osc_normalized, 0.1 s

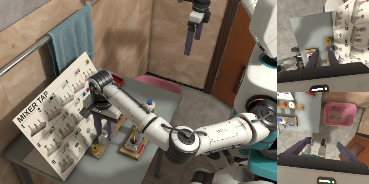R 389 -86 269, 0 0 -100, 0 -100 0, 128. L 529 422 121, -1 -1 -100, 100 5 -1, 36. Camera 167 950 942, 30 -66 -69, -89 -45 4

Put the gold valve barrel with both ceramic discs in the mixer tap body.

[0.000, 0.000, 0.000, 0.000, 0.000, 0.000, -1.00, 0.050, 0.041, -0.065, 0.000, 0.000, 0.000, 0.44]
